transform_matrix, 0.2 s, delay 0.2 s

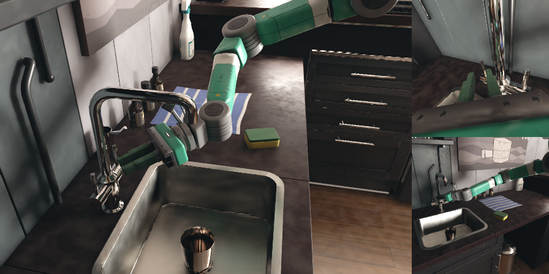R 725 26 1009, 97 -6 -22, -6 -100 0, 23. Base. Camera 891 630 1470, -43 -72 -54, -86 52 0
matrix: 0.215 -0.059 0.975 0.725 -0.010 -0.998 -0.058 0.026 0.977 0.003 -0.215 1.009; gripper: 0.023
base: 0.000 0.000 0.000

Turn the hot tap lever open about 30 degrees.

matrix: 0.211 -0.063 0.975 0.730 -0.010 -0.998 -0.062 0.025 0.977 0.003 -0.212 1.008
